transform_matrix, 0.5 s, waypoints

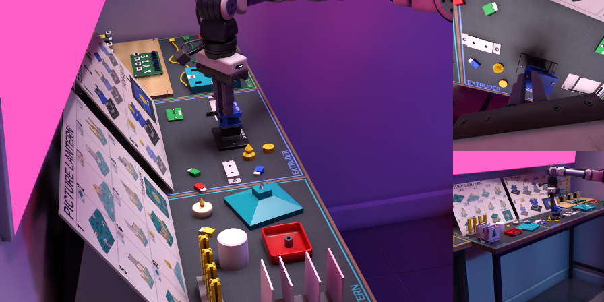R 734 75 88, 0 1 -100, 68 -73 0, 13. Camera 614 1486 763, 8 -87 -48, -100 -5 -7
matrix: 0.733 0.680 -0.001 0.734 0.680 -0.733 0.005 0.075 0.003 -0.005 -1.000 0.088; gripper: 0.013

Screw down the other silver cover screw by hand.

matrix: -0.369 0.930 0.001 0.734 0.930 0.369 0.003 0.074 0.003 0.002 -1.000 0.089
